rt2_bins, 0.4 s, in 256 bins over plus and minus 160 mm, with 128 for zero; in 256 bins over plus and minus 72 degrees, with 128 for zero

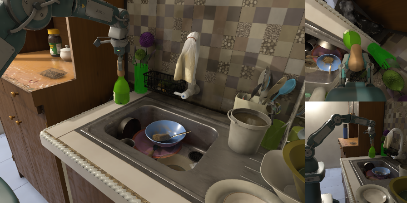R 665 132 182, 17 14 -98, 77 60 22, 30. Base. Camera 61 -478 420, 73 52 -43, 59 -80 4

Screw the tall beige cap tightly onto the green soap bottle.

0 131 131 124 118 141 127 255 128 128 128
